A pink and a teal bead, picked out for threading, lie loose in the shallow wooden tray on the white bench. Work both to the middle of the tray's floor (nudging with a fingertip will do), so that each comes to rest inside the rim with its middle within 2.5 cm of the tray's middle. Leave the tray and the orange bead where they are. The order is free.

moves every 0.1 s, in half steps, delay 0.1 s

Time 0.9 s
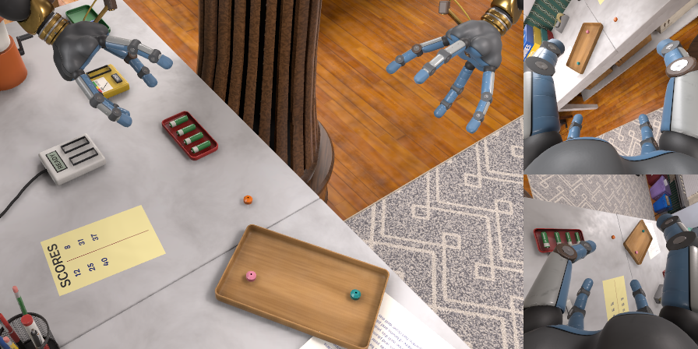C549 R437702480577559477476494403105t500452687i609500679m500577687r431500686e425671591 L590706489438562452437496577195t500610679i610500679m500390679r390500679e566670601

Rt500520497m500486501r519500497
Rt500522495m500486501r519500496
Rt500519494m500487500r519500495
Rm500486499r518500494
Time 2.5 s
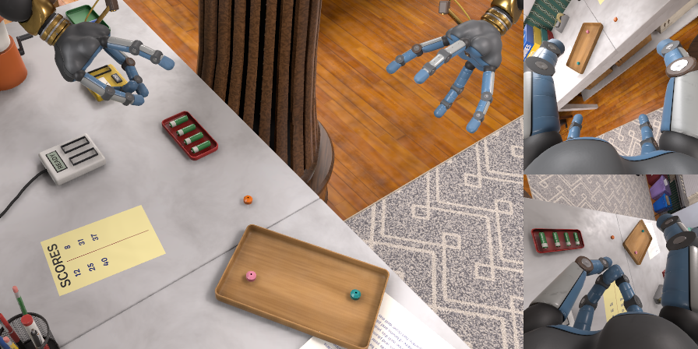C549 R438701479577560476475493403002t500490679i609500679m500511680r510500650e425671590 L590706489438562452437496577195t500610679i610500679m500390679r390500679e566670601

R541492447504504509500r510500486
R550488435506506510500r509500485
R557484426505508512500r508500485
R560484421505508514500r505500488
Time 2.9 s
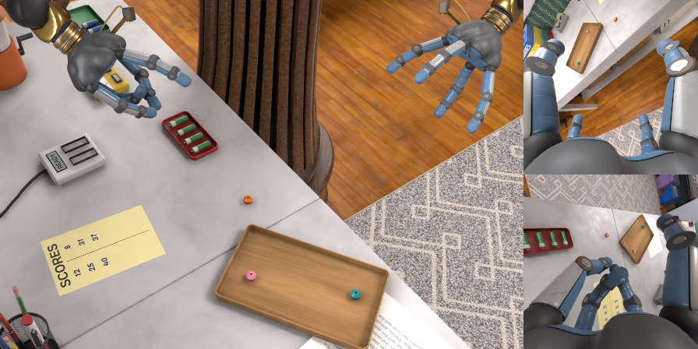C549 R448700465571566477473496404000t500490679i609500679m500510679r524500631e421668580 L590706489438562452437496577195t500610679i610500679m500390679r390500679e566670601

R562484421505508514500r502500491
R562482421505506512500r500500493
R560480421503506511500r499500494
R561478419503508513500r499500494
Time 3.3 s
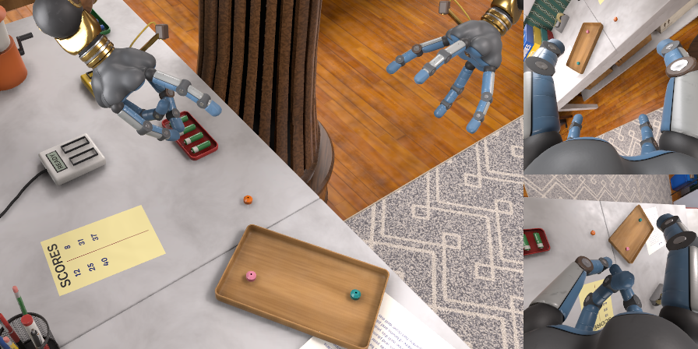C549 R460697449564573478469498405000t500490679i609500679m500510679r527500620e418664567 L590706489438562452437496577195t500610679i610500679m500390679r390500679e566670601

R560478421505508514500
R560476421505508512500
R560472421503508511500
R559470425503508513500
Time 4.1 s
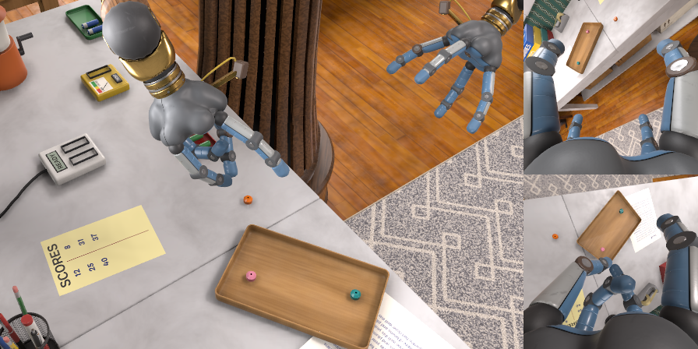C549 R486688414547586480461500408000t500490679i609500679m500510679r526500614e425641528 L590706489438562452437496577195t500610679i610500679m500390679r390500679e566670602

R516478477499502502500
R507484489
hold
hold
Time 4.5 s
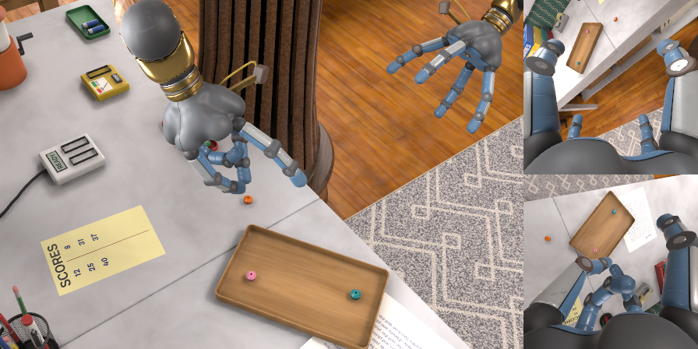C549 R491683408545587480459500409000t500490679i609500679m500510679r526500614e428634521 L590706489438562452437496577195t500610679i610500679m500390679r390500679e566670602

hold
hold
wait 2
R495496503
hold
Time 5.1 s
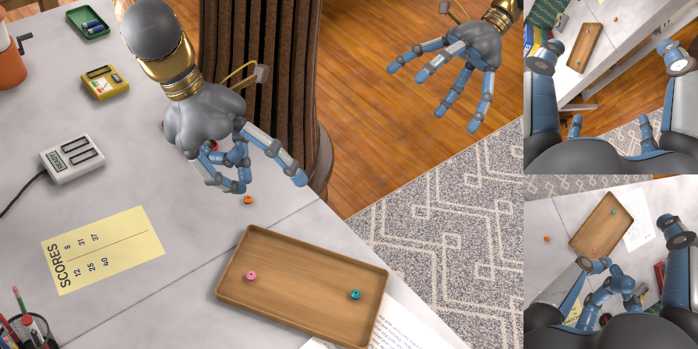C549 R491683408545587480459500409000t500490679i609500679m500510679r526500614e427634521 L590706489438562452437496577195t500610679i610500679m500390679r390500679e566670602

hold
hold
R499500502 L498500501
R499508502e503504495 L498508501e500510494
R497518503e501516496 L499518504e500522494
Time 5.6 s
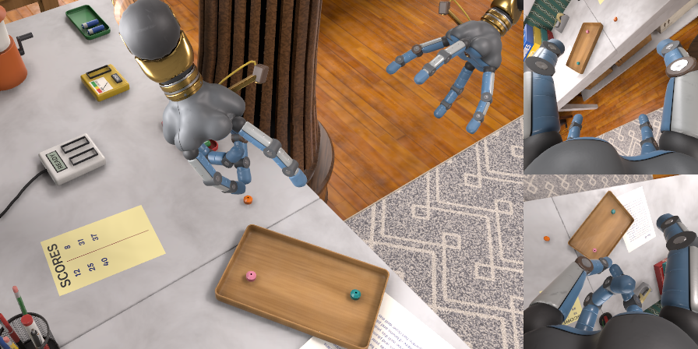C549 R490683408545587480459500409000t500490679i609500679m500510679r526500614e427634521 L590707489438562452437496577195t500610679i610500679m500390679r390500679e566670602

R497528503e501528496 L499528504e499534496
R498536501e503534497 L498536501e499540496
R499544502e503538497 L498544501e500542494
R499548504e502538499 L499550502e499542496
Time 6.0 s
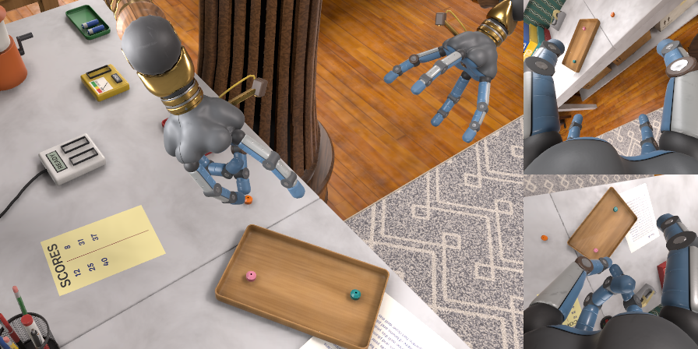C549 R490692408545587480459500409000t500490679i609500679m500510679r526500614e428642521 L590716489438562452437496577195t500610679i610500679m500390679r390500679e566679602

R499544504e503538497 L499544502e499540496
R497538503e503536497 L497538503e499540496
R497536503e501536496 L497536503e499540496
R499538504e501536496 L499538502e500542494
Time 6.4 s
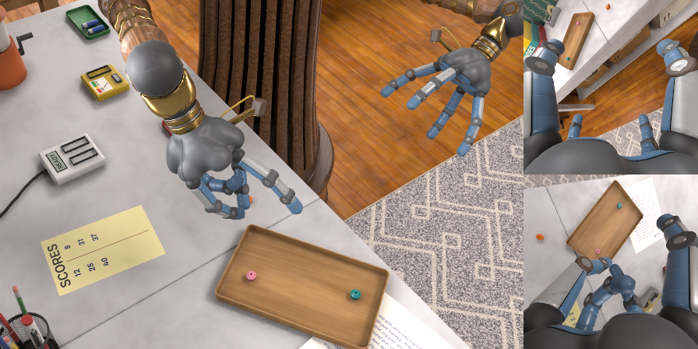C549 R490701408545587480459500409000t500490679i609500679m500510679r526500614e428649521 L590724489438562452437496577195t500610679i610500679m500390679r390500679e566685602

R499540502e503536497 L499540502e500542494
R498538501e503536495 L498538501e500542494
R498538501e501536496 L498538501e499542496
R499536504e501536496 L499536502e499542496
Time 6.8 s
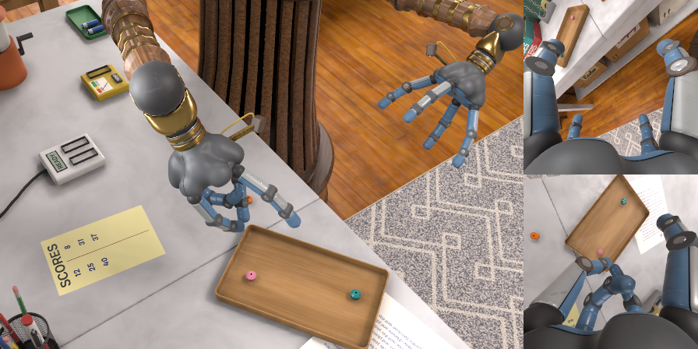C549 R490711408545587480459500409000t500490679i609500679m500510679r526500614e428661521 L590735489438562452437496577195t500610679i610500679m500390679r390500679e566697602

R499538504e501536496 L499538504e499542496
R497540503e503536497 L497540503e497542495
R498536501e503536497 L498538501e498542493
R499538502e503536497 L499538502e500542494
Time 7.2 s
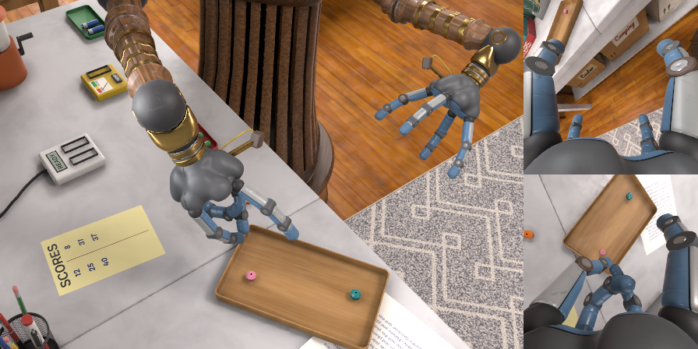C549 R490719408545587480459500409000t500490679i609500679m500510679r526500614e428667521 L590743489438562452437496577195t500610679i610500679m500390679r390500679e566704602

R499540502e501536496 L499538502e499542496
R499538504e501536496 L498536501e499542496
R497536503e501536496 L498536501e499542496
R497538503e503536497 L499538502e499542496
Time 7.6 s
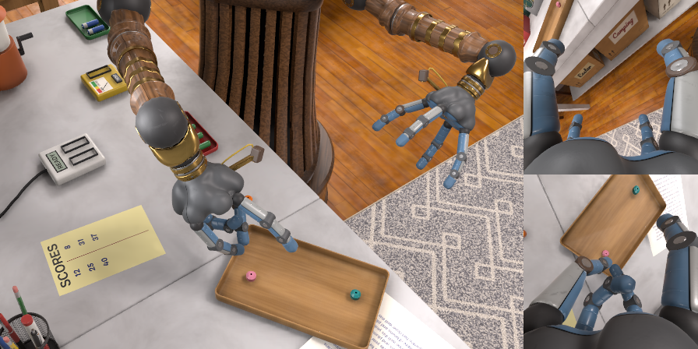C549 R490728408545587480459500409000t500490679i609500679m500510679r526500614e428676521 L590751489438562452437496577195t500610679i610500679m500390679r390500679e566713602

R498538501e503536497 L499540502e499540496
R499536502e503536497 L498538501e499540496
R499530502e501534496 L498532501e499540496
R499522502e500532494 L499522502e500538494
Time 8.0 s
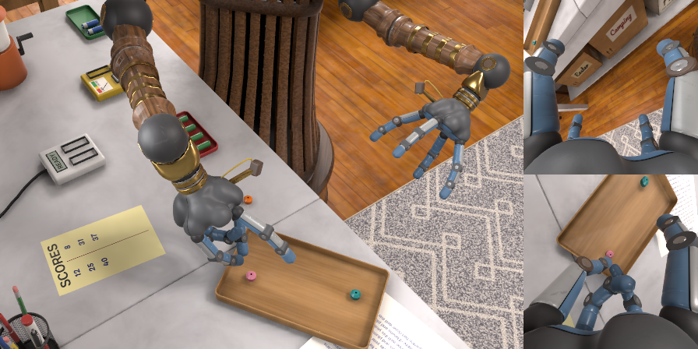C549 R490738408545587480459500409000t500490679i609500679m500510679r526500614e428687521 L590761489438562452437496577195t500610679i610500679m500390679r390500679e566724602

R498512501e499518496 L499510502e500524494
hold
hold
R499498504
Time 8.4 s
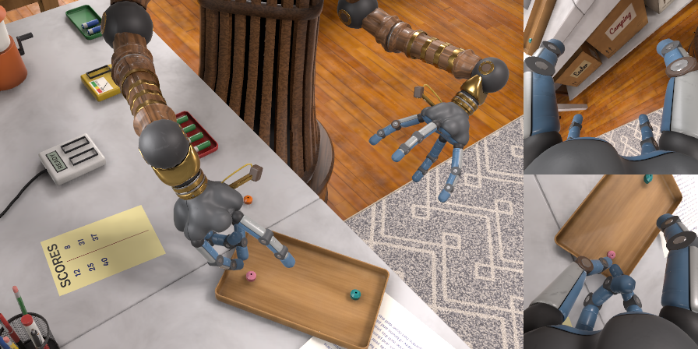C549 R490739408545587480459500409000t500490679i609500679m500510679r526500614e427690521 L590762489438562452437496577195t500610679i610500679m500390679r390500679e566727602

hold
hold
R499504502500502500500
R502510501500504500500
R504522501500506500500
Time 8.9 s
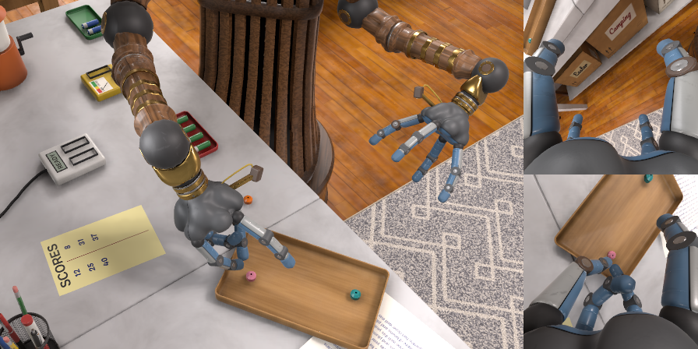C549 R490741408544587479458500409000t500490679i609500679m500510679r526500614e428690521 L590763489438562452437496577195t500610679i610500679m500390679r390500679e566727602

R504530499500508500500
R504530501500508500500
R504524501
R506514500498502499500
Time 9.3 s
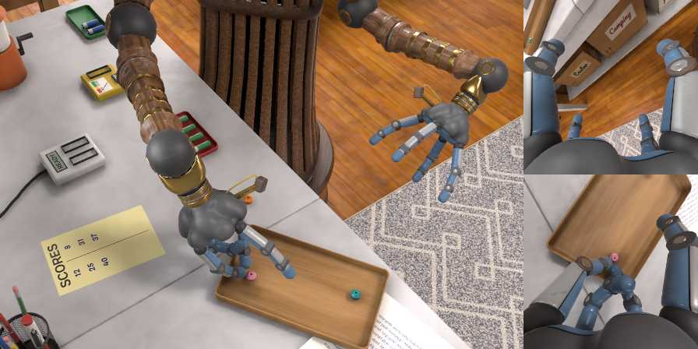C549 R492746407543587478454500411000t500490679i609500679m500510679r526500614e429691522 L590763489438562452437496577195t500610679i610500679m500390679r390500679e566727602

R514504495
R519498497499500498500
R525496498
R530498497
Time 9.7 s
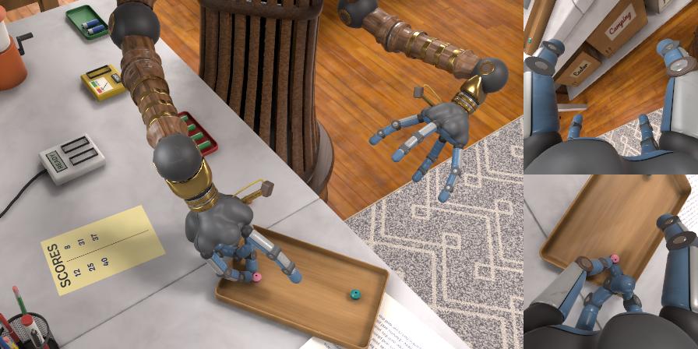C549 R496748406544587477453500411000t500490679i609500679m500510679r526500614e432691521 L590763489438562452437496577195t500610679i610500679m500390679r390500679e566727602

R534498497
R534498497499500498500
R534498497
R534498497499500498500
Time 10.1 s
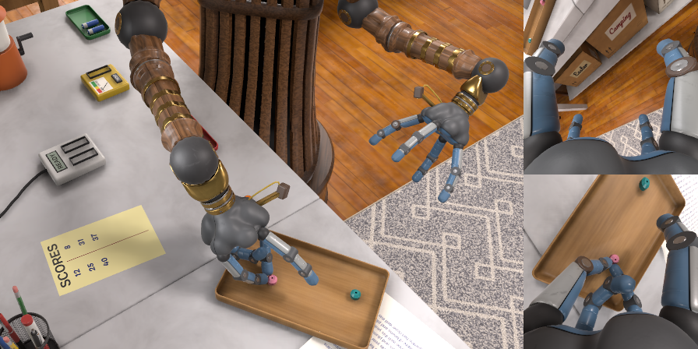C549 R504748404545586477454500411000t500490679i609500679m500510679r526500614e436688519 L590763489438562452437496577195t500610679i610500679m500390679r390500679e566727602

R536496497499500498500
R536496497
R535498499499500498500
R529500499497500497500
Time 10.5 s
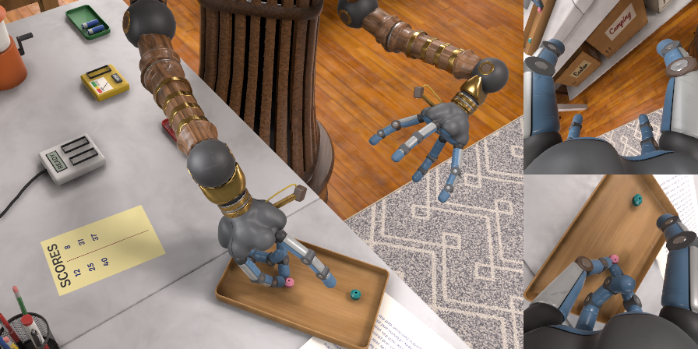C549 R512748403546585476454501411000t500490679i609500679m500510679r526500614e441685517 L590763489438562452437496577195t500610679i610500679m500390679r390500679e566727602

R521496497
R510480501499504498500
R505466503499510498500
R522462504499514498500
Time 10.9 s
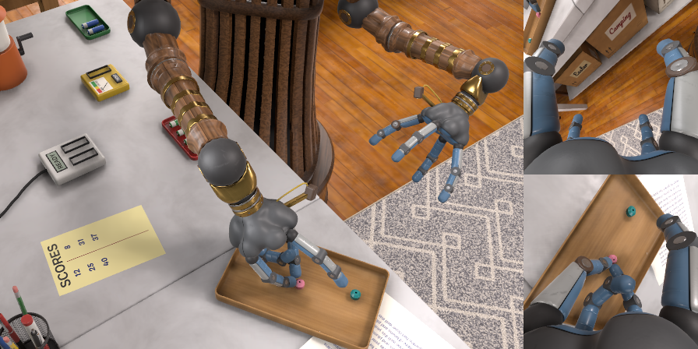C549 R516744403547584473450500413000t500490679i609500679m500510679r526500614e442686518 L590763489438562452437496577195t500610679i610500679m500390679r390500679e566727602

R549464501499516498500
R573476498497520497500e537486493
R585492498497522497500e547484494 L499500502
R575500497497518497500
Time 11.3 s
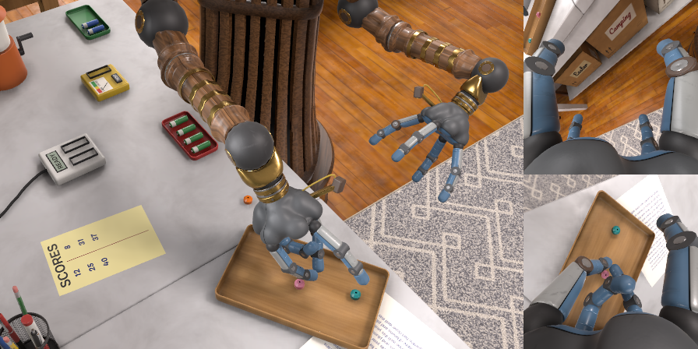C549 R528739402544583467440500420000t500490679i609500679m500510679r526500614e447685518 L590763489438562452437496577195t500610679i610500679m500390679r390500679e566726602

R560500499497514497500
R539500502499510498500
R522500502498506499500
R508498500
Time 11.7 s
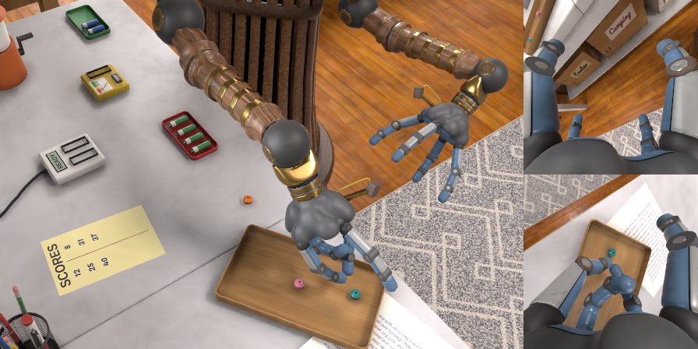C549 R540740401542582462433501426000t500490679i609500679m500510679r526500614e455683517 L590763489438562452437496577195t500610679i610500679m500390679r390500679e566727602

hold
hold
R504498499
R510498492499500498500
R521496483497498497500
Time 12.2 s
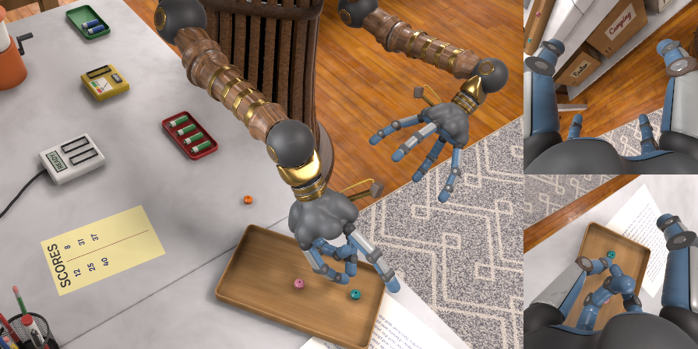C549 R542740400542582461432500426000t500490679i609500679m500510679r526500614e458681517 L590763489438562452437496577195t500610679i610500679m500390679r390500679e566727602

R531500475497496497500
R536510474495496495500
R531522477495498495500
R516528488
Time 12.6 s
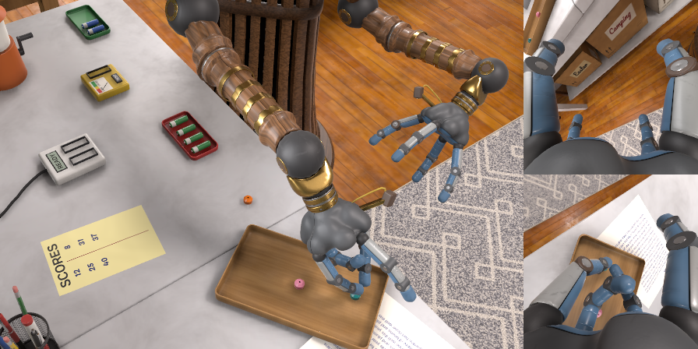C549 R549742394546580461434500425000t500490679i609500679m500510679r526500614e468669512 L590763489438562452437496577195t500610679i610500679m500390679r390500679e566727602

R502526499
R492518508
R484504514499498502500
R475498516501494502500
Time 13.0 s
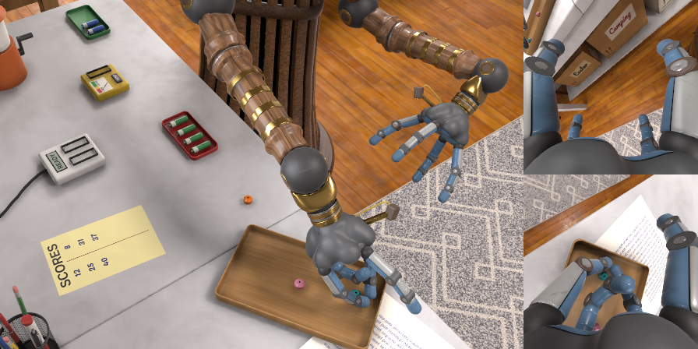C549 R550747393546579460434500425000t500490679i609500679m500510679r526500614e471666512 L590763489438562452437496577195t500610679i610500679m500390679r390500679e566727602

R472496511502492501500
R470496511502490501500
R466496512502490501500
R462498513501488502500
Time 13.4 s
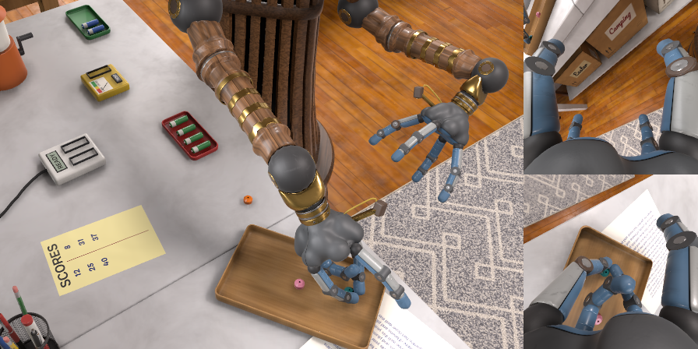C549 R544747395547580464439500421000t500490679i609500679m500510679r526500614e463674513 L590763489438562452437496577195t500610679i610500679m500390679r390500679e566727602

R460496510501488502500
R462498511501488502500
R461498508501490502500
R461496508502490501500
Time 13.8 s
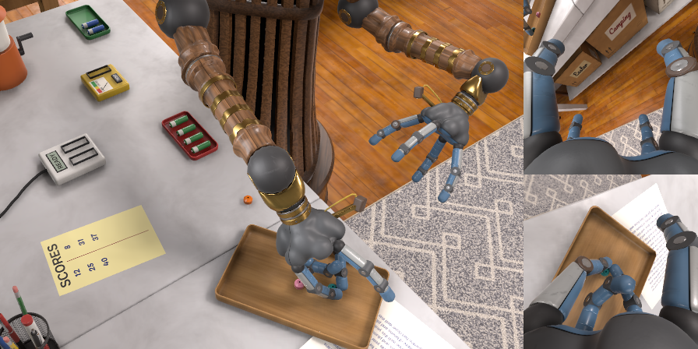C549 R536748397549582469447500415000t500490679i609500679m500510679r526500614e456677513 L590763489438562452437496577195t500610679i610500679m500390679r390500679e566727602

R461496508502490501500
R467498508501490502500
R472496505
R485484502502496501500
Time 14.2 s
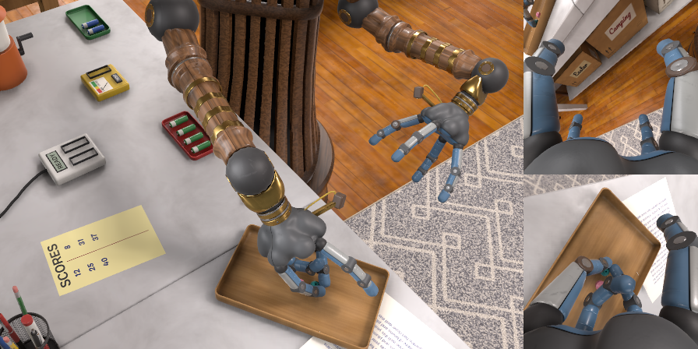C549 R529747398550582473452500412000t500490679i609500679m500510679r526500614e453678513 L590763489438562452437496577195t500610679i610500679m500390679r390500679e566727602

R495470503501498502500
R493450504e488490491
R482442512501500502500e477500494
R459448520503500503500e466514503
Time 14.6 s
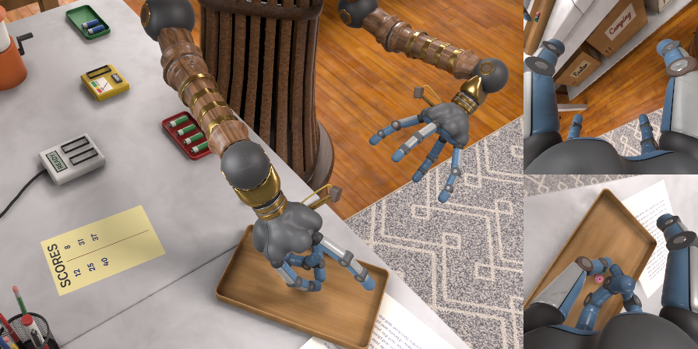C549 R526740399549583474453500412000t500490679i609500679m500510679r526500614e448679513 L590763489437562452437496577195t500610679i610500679m500390679r390500679e566726602

R443462528503500503500e457528514
R440478530503500503500e459528516
R450494526
R464502519
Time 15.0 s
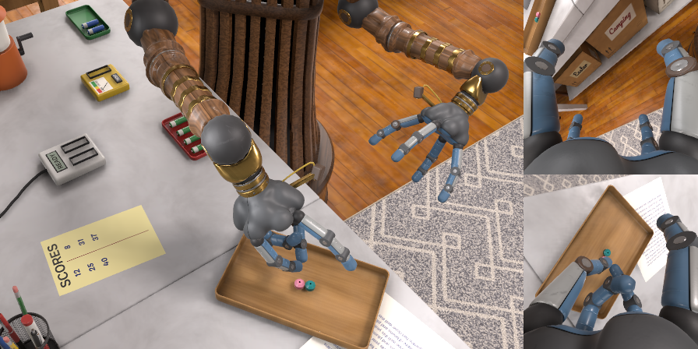C549 R515733404547585475453500412000t500490679i609500679m500510679r526500614e439686517 L590763489438562452437496577195t500610679i610500679m500390679r390500679e566727602

R478502513501498502500
R490500508
hold
hold
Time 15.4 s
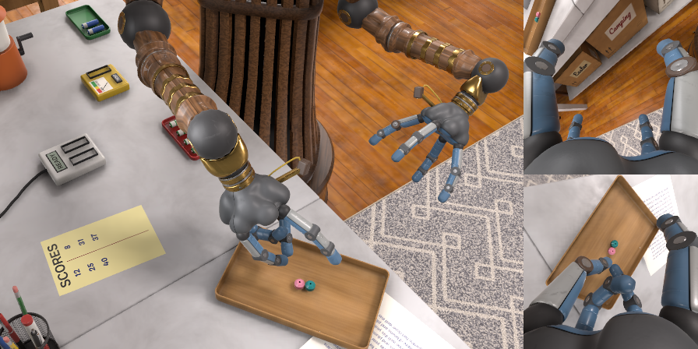C549 R511733406546586476454500411000t500490679i609500679m500510679r526500614e437687518 L590763489438562452437496577195t500610679i610500679m500390679r390500679e566727602

R497490503500502500500t500491501i470500507m500511501r490500526
R497482505500504500500t500477501i430500501m500527500r445500561
R495470511502506501500t500471500i441500499m500531500r443500556
R493458517502508501500t500474499i470500494m500529500r443500535
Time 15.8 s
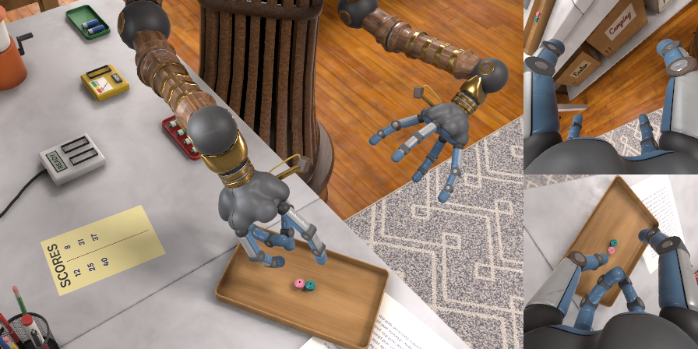C549 R510730407545586475451500413042t500469680i553500683m500531679r488500667e437688519 L590763489438562452437496577195t500610679i610500679m500390679r390500679e566727602

R492444523501510502500t500477499i501500496m500523500r458500512
R490434530501512502500t500479500i513500499m500520500r469500505
R487430540501514502500t500481500i517500500m500519500r475500502
R483432547503516503500t500482500i518500500m500519500r479500500
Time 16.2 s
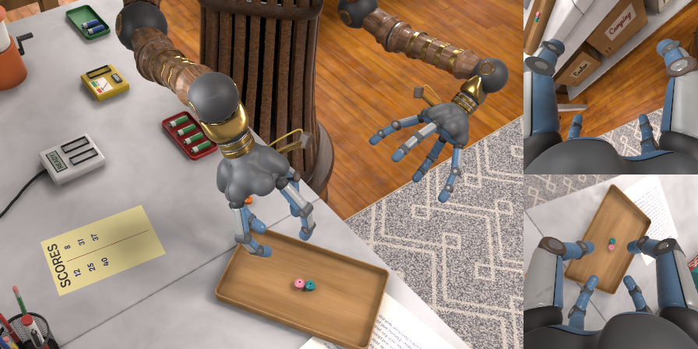C549 R508717413541587472443500418097t500441679i558500679m500558679r443500679e435691521 L590763489438562452437496577195t500610679i610500679m500390679r390500679e566727602

R480436551503516503500t500483500i518500500m500519500r481500500
R482444551503514503500t500483500i518500500m500519500r481500500
R484456545503510503500t500483500i518500500m500518500r482500500e490504506
R488468538503508503500t500483499i518500499m500518499r482500499
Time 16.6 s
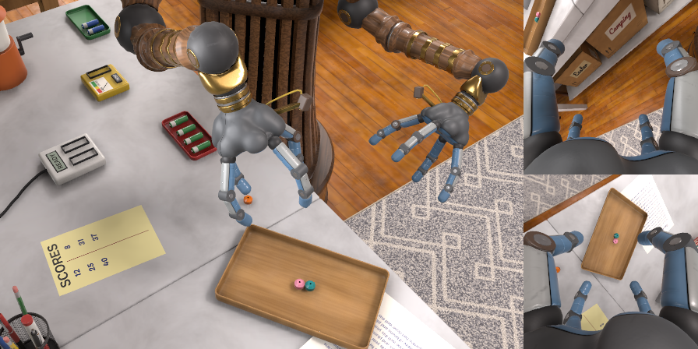C549 R504705423537588469435500424137t500421679i578500680m500578679r422500679e434694524 L590763489438562452437496577195t500610679i610500679m500390679r390500679e566727602

R491480527504506501500t500482499i518500499m500518499r482500499
R493488517502504501500t500486500i518500499m500518499r482500499
Rt500486501i518500500m500518500r482500500
hold
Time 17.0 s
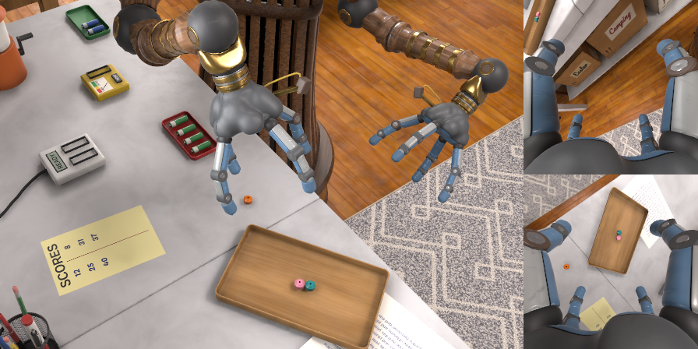C549 R503702427535588468432500427188t500398679i605500679m500605679r395500679e432695525 L590763489438562452437496577195t500610679i610500679m500390679r390500679e566727602

Rt500492500i505500500m500505500r495500500
Rt500496499
hold
R497498503
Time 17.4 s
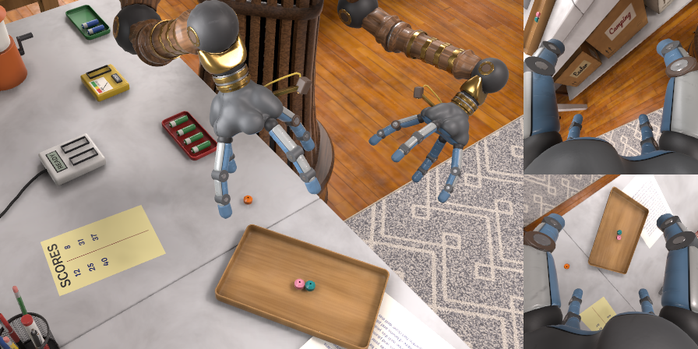C549 R503702427535588468432500427195t500390679i610500679m500610679r391500679e432695525 L590763489438562452437496577195t500610679i610500679m500390679r390500679e566727602

hold
hold
hold
hold
